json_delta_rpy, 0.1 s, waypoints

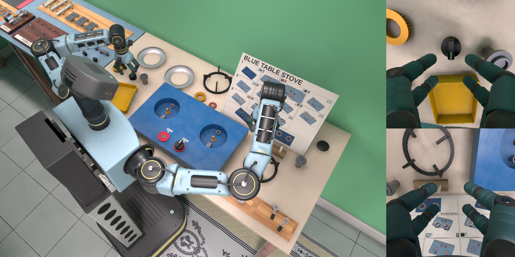R 501 -319 167, 0 0 -100, -18 98 0, 36, tips 19 -26 131, 19 26 131, -19 26 131, -19 -26 131. L 364 372 67, 0 0 -100, 46 -89 0, 38, tips 19 27 131, 19 -27 131, -19 -27 131, -19 27 131. Base. Camera -67 -586 1120, 34 40 -85, 72 -69 -3

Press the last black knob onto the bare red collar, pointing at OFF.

{"right": {"position": {"x": 0.0, "y": 0.3, "z": 0.0}, "rotation": {"roll": 0.1, "pitch": -0.1, "yaw": -0.5}, "thumb": {"thumb_x": 0.0, "thumb_y": -1.0, "thumb_z": -0.4}, "index": {"index_x": 0.0, "index_y": 0.4, "index_z": 0.0}, "middle": {"middle_x": 0.0, "middle_y": -1.1, "middle_z": -0.3}, "ring": {"ring_x": 0.0, "ring_y": -0.1, "ring_z": -0.1}}, "left": {"position": {"x": 0.4, "y": -0.1, "z": -27.9}, "rotation": {"roll": -0.1, "pitch": 0.1, "yaw": 0.5}, "grip": 0.26, "thumb": {"thumb_x": 0.0, "thumb_y": -5.0, "thumb_z": 0.0}, "index": {"index_x": 0.0, "index_y": 5.0, "index_z": 0.0}, "middle": {"middle_x": 0.0, "middle_y": 5.0, "middle_z": 0.0}, "ring": {"ring_x": 0.0, "ring_y": -5.0, "ring_z": 0.0}}, "base": {"forward": 0.0, "left": -0.3, "turn_left": 0.0}}
